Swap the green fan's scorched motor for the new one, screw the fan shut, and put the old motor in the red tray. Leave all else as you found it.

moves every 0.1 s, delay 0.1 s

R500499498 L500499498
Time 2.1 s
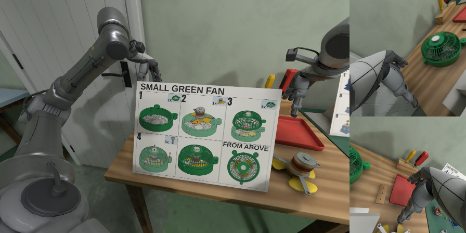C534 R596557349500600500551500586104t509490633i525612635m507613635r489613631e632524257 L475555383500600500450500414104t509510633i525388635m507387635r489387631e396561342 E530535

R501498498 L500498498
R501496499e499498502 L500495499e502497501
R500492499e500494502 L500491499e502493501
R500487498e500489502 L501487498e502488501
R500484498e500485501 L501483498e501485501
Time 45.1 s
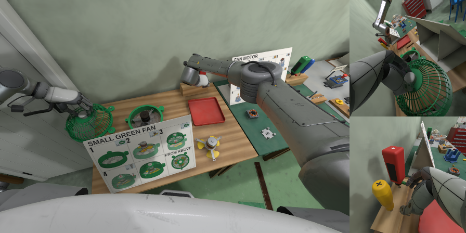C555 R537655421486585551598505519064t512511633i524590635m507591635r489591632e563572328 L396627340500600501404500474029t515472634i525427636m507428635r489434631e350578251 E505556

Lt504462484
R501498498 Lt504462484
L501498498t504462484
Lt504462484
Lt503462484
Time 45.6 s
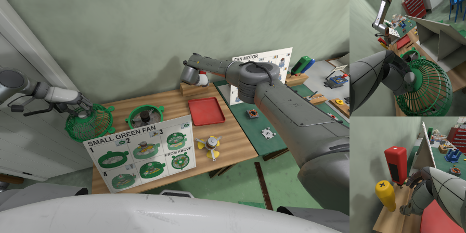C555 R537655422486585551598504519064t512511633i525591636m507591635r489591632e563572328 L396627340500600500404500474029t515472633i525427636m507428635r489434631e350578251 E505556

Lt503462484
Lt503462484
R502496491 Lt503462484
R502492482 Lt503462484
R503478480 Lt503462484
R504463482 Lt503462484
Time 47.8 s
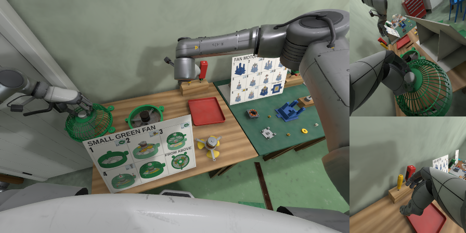C555 R511623392478592533565489575064t512511633i525591636m507591635r489591632e579542330 L396626340500600500404500474029t515472634i524427636m505428635r489434631e350578251 E505556

R473507484498481495500 Lt502462485
R473507484498481495500 Lt502462485
R474507484498481494500 Lt502462485
R473507484498481494500 Lt502462485
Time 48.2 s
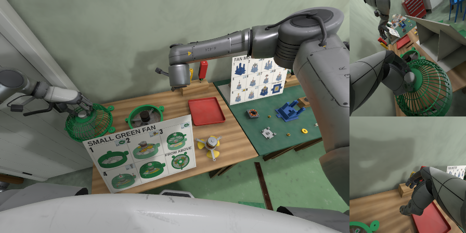C555 R500627386478595524541487590064t512511633i525591636m507591635r489591632e574541331 L396626340500600500404500474029t515472634i524427636m505428635r489434631e350578251 E505556

R473506484498482494500 Lt502462485
R473507484498482495500 Lt502462485
R473507484498481495500 Lt502462485
R473507484498481494500 Lt502462485
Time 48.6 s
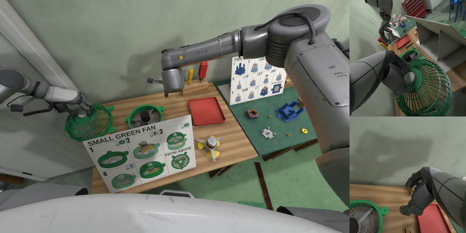C555 R489630380481597516515487598064t512511633i525591636m507591635r489591632e568541331 L396626340500600500404500474029t515472634i524427636m505428635r489434631e350578251 E505556

R473507484498481494500 Lt501462485
R473507484498481495500 Lt501462485
R473507483498481495500 Lt501462485
R473507483499482495500 Lt501462485
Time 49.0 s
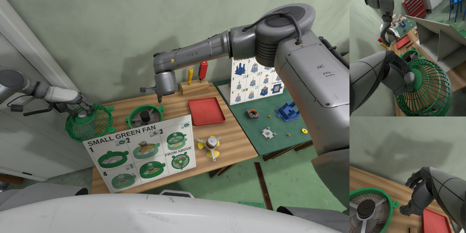C555 R477634373487599508487490599064t512511633i525591636m507591635r489591632e560541332 L396626340500600500404500474029t515472634i524427636m505428635r489434631e350578251 E505556

R473507484498482494500 Lt501462485
R472507484498481494500 Lt501462485
R472507484498481494500 Lt501462485
R473509483498482495500 Lt501462485
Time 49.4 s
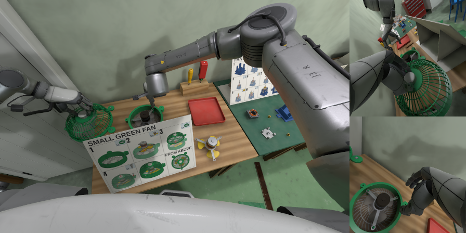C555 R465637367494600503461495592064t512511633i525591636m507591635r489591632e550541331 L396626340500600500404500474029t515472634i524427636m505428635r489434631e350578251 E505556

R478519486499484496500 Lt501462485
R483531489499488497500 Lt500462485
R491535493499493499500 Lt500462485
R497529496 Lt500462485
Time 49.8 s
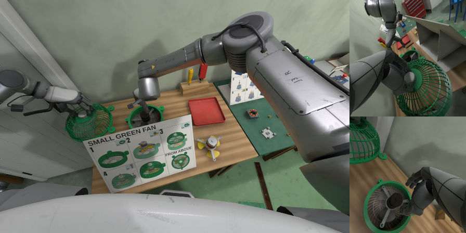C555 R457647362500600500443500582064t512511633i525591636m507591635r489591632e543548330 L396626340500600500404500474029t515472634i524427636m505428635r489434631e351578252 E505556

R502518498 Lt500462485
Lt500462485m501513496
Lt500462485
Lt500462485
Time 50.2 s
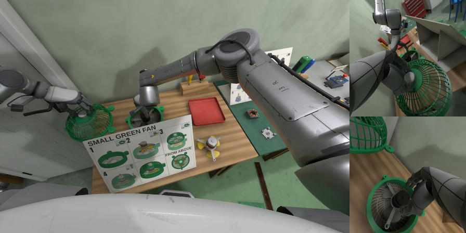C555 R457654362500600500442500582064t512511633i525591636m507591635r489591632e542552330 L396626340500600500404500474029t515472634i525427636m506428636r489434631e350578251 E505556

R501500499t500502501i500499500m500499501r500499500 Lt500462485m500513495
R500507499t501505501i500496500m500496501r500496500 Lt500462485
R500516499500500499500t501505500i500495500m500495500r500495500 Lt500462485
R501521499t501504500i500495500m500495500r500495500 Lt500462485
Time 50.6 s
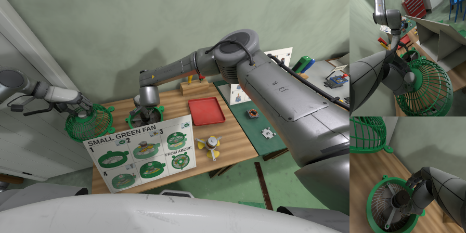C555 R456656362500600500442500582058t513514634i525588636m507589636r489588632e541555329 L396626340500600500404500474029t515472634i525427636m507428636r489434631e350578251 E505556

R501522498t501504500i500495500m500494500r500495500 Lt500462485
R501517498t501504500i500495500m500495500r500495500 Lt500462485
R501512498i500495500m499500500r500494500 Lt499462485
R502506499t500499500i500495500r500494500 Lt499462485
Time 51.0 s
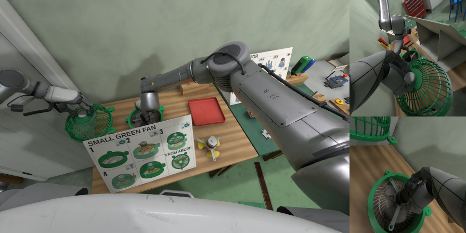C555 R456664362501600500442501582048t513518634i525582636m507584636r489582632e539560328 L396626340500600500404500474029t515472634i525427636m507428636r489434631e351578251 E505556

Ri500495500r500494500 Lt499462485
Rt501511499i500494499m500495499r500498500 Lt499462485
Rt502528494i499486497m500490498 Lt499462485
Rt504541486i498478493m500487496 Lt499462485
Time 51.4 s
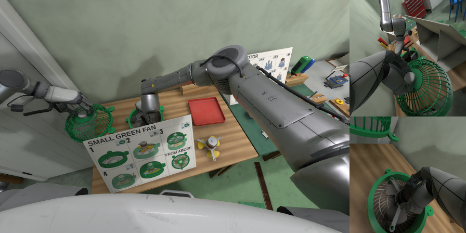C555 R456665362501600500442501582044t514521634i525578635m506583635r489577632e539561328 L396626340500600500404500474029t515472634i525427636m507428636r489434631e350578251 E505556

Rt504541486i498477493m500487496 Lt499462485
R501498498t504541485i497475492m500485496r500498499 Lt499462485
R501495498t504541486m500484496r500492498 Lt499462485
R501485498t504540486r500493498 Lt499462485
R502472499t504541485 Lt499462485
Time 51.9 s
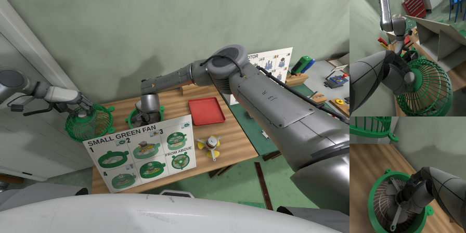C555 R456663362501600500442501582043t514521634i525578635m506583635r489575631e540560328 L396626340500600500404500474029t515472634i525427636m507428636r489434631e351578251 E505556

R508461500500501500500t504541485 Lt499462485
R517456502500502500500t504541485 Lt499462485
R533467506500504500500t504541485 Lt499462485
R547485510500505500500t504541485 Lt499462485
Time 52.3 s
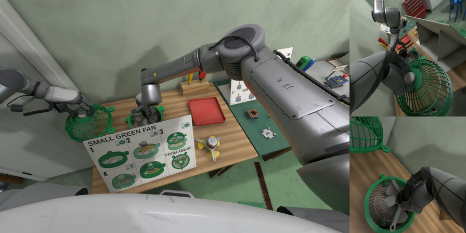C555 R463649363500600500445500583043t514521634i525578635m506583635r489575631e548547331 L396626340500600500404500474029t515472634i525427636m507428636r489434631e351578251 E505556

R556498512500505500500t504541485 Lt499463485
R558501513500506500500t504541485 Lt499463485
R558501512499506500500t504541485 Lt499463485
R557501511499506500500t504541485 Lt499462485
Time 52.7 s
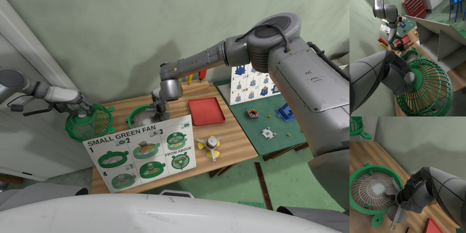C555 R485649369500600500452500587043t514522634i525578635m506583635r489575631e565545331 L396626340500600500404500474029t515472634i525427636m507428636r489434631e350578251 E505556

R556501511500506499500t503541485 Lt499463485
R556501511500506499500t503541485 Lt498463485
R557501512500506499500t503541485 Lt498463485
R557501512500506500500t503541485 Lt498463485
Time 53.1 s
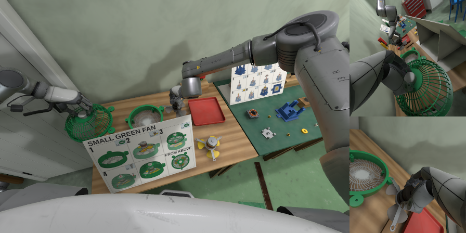C555 R508650374500600500459500591043t514521634i525578635m506583635r489575631e582543329 L396626340500600500404500474029t515472634i525427636m507428636r489434631e350578251 E505556

R557500512500506500500t503541485 Lt498463485
R557500512500506500500t503541485 Lt498463485
R556500512500506500500t503541485 Lt498463485
R556501512500506499500t503541485 Lt498463485
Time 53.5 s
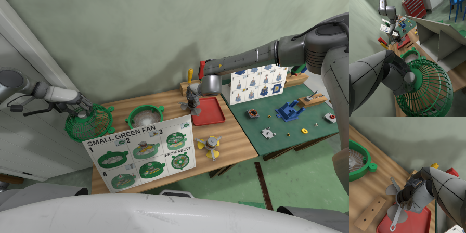C555 R531651380500600500467500594043t514521634i525578635m506583635r489575631e596542324 L396626340500600500404500474029t515472634i525427636m507428636r489434631e350578251 E505556

R553505511500506499500t503541485e518497492 Lt498463485
R548509510500505500500t503541485 Lt498463485
R533515507500504500500t503541485 Lt498463485
R517519502t503541485 Lt498463485
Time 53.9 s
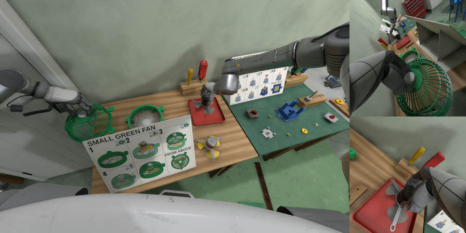C555 R550655384500600499474501597043t514522634i525578635m506583635r489575631e603542321 L396626340500600500404500474029t515472634i525427636m507428636r489434631e350578251 E505556

R503514499t503541485 Lt498463485
R500505498t503541485 Lt498463485
Rt503541485 Lt498463485
Rt502541485 Lt498463485
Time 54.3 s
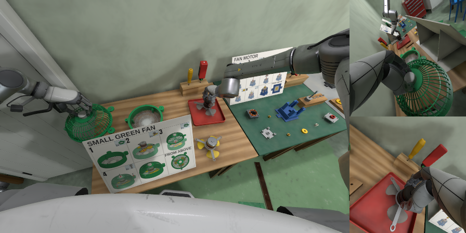C555 R550659384501600499474501597043t514521634i525578635m506583635r489575631e603546321 L396627340500600500404500474029t515472634i525427636m507428636r489434631e350578251 E505556

R501499498t502541485 Lt498463485
R500506499t502541485 Lt498463485
R499515499499500500500t502541485 Lt498463485
R499517499t502541485 Lt498463485
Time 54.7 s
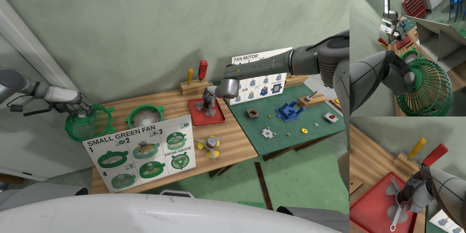C555 R550663384500600499474501597043t514521634i525578635m506583635r489575631e602548322 L396626340500600500404500474029t515472634i525427636m507428636r489434631e350578251 E505556

R500512499t502541485 Lt497463485m500514494
R501505498t502541485 Lt497463485
R501501497t502541485 L501498498t497463485
Rt502542485i498476493r501496499 Lt497463485
